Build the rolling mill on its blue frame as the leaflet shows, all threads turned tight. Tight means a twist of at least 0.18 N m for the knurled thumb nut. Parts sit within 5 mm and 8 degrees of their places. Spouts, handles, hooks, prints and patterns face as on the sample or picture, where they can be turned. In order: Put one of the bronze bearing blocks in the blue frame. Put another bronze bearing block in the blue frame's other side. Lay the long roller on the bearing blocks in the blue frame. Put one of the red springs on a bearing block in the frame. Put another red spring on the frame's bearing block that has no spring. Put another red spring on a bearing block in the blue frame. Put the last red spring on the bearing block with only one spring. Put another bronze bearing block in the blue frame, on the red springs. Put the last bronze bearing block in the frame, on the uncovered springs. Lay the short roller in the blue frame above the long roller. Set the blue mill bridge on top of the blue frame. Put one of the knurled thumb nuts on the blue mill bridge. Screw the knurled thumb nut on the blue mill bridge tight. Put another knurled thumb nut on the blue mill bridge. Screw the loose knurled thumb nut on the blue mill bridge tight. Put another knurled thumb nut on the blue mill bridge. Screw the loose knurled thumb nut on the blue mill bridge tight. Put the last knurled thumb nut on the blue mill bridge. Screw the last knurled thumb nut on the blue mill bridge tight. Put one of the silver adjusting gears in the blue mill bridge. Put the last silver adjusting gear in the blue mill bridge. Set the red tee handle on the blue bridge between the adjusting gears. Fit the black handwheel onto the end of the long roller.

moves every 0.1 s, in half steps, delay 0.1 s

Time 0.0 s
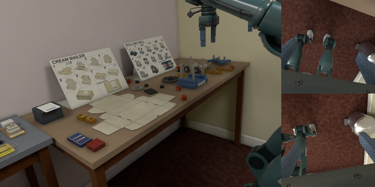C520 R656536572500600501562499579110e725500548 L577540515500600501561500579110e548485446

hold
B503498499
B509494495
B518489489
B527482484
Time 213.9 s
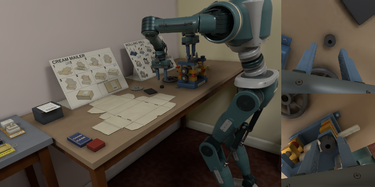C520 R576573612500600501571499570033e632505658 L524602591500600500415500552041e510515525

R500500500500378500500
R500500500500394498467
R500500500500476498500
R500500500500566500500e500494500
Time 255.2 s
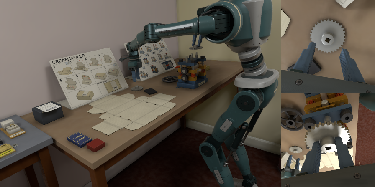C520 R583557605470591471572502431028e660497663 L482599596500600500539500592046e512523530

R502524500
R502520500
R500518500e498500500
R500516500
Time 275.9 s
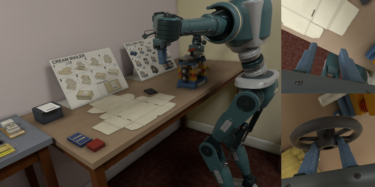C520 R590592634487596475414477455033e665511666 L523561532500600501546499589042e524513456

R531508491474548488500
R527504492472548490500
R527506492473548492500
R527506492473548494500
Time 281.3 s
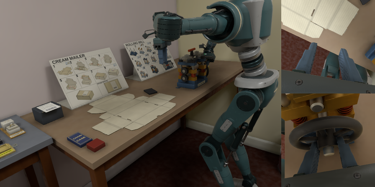C520 R593600615452572449426499568033e679521664 L523561532500600501546500589042e524513456

hold
hold
hold
R502500500
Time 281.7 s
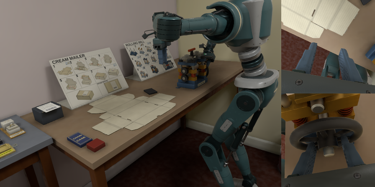C520 R593600615452571448426499567046e680522664 L523561531500600501546499589042e524513456

hold
hold
hold
hold
R505494505
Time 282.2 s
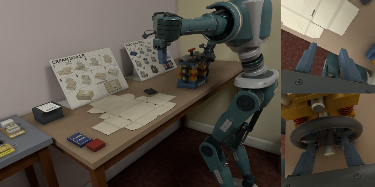C520 R593600615452571448426499567046e680522664 L523561532500600501546499589042e524513456

R510484513
R519468521
R524456529
R527444530
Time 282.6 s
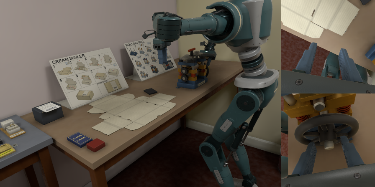C520 R596595618452571448426499567046e685521663 L523561532500600501546499589042e524513456

R526434528
R524426527
R522422525
R519426519
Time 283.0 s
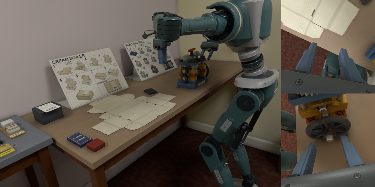C520 R602580624452571449426499567046e698518658 L523561532500600501546499589042e524513456

R517434518
R512452512
R507470507
R503486504
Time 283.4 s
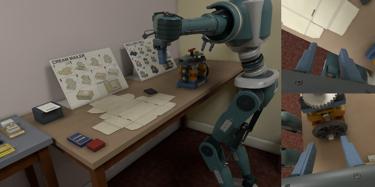C520 R605568627452571449426499567046e705516654 L523561531500600501546499589042e524513456

hold
hold
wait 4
R500502500
hold
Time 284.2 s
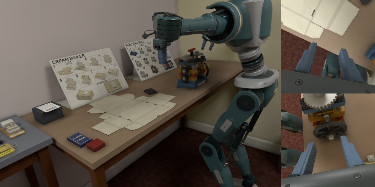C520 R605567628452571448426499567046e706516653 L523561532500600501546499589042e524513456

hold
hold
hold
hold
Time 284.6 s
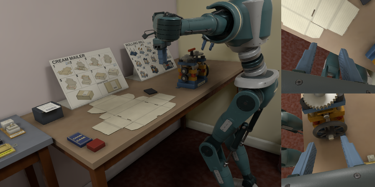C520 R605567628452571448426499567046e705516653 L523561532500600501546499589042e524513456

hold
hold
hold
hold
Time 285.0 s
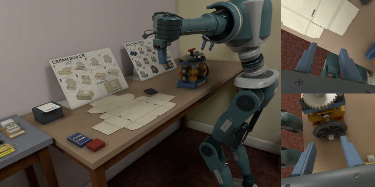C520 R605567628452571448426499567046e705516653 L523561532500600501546499589042e524513456

done
